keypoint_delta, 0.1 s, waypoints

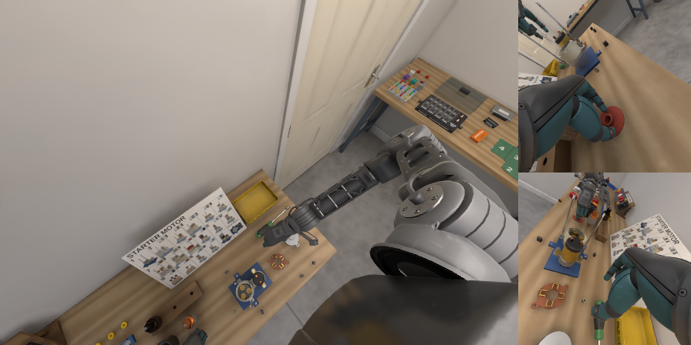R 61 854 98, 0 100 0, -93 0 -36, 36, tips 15 12 125, 15 81 126, 6 44 74, -10 40 66. L -245 1009 -259, -8 99 10, -78 0 -62, 20, tips 15 -23 125, 15 -71 126, 7 -44 74, -10 -40 66. Base. Camera 1026, 0 90 43, 100 0 0

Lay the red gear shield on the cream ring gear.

R501500500495499499503499502t500499500i500500500m500500500r500500499 L500501499507501507494501496t500494500i500507500m500500499r500500501 B500500500
